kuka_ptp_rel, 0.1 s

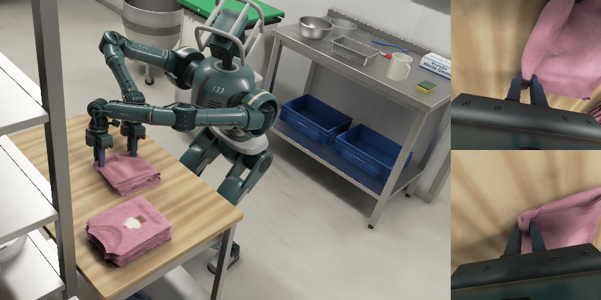R joints 111 30 -114 114 94 -58 90, 424 -50 819, 17 20 -96, 12 97 22, 17. L joints 97 -15 -106 41 97 -89 -124, 553 -66 818, 11 18 -98, -1 98 18, 17. Torso joints 243. Base. Camera 1242 1114 1892, -62 -53 -58, -72 68 14

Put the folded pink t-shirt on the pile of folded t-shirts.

R: PTP_REL {A1 -0.05, A2 -0.08, A3 0.02, A4 -0.12, A5 0.02, A6 0.01, A7 -0.04}
R: GRIP(10.3)
L: PTP_REL {A1 -0.03, A2 0.10, A3 0.00, A4 0.00, A5 -0.04, A6 0.01, A7 -0.09}
L: GRIP(9.7)
